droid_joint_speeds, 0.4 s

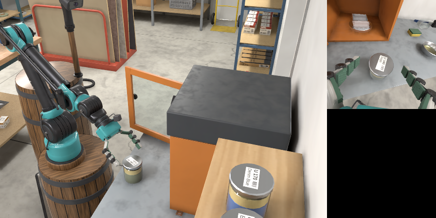R joints -25 -23 118 0 38 0, 641 162 1006, 72 34 -61, 43 -90 0, 116. Camera 1554 -138 1860, -75 37 -55, 45 89 -1

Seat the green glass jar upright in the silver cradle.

[0.01, 0.33, 0.44, 0.02, -0.01, -0.02, 0.14]
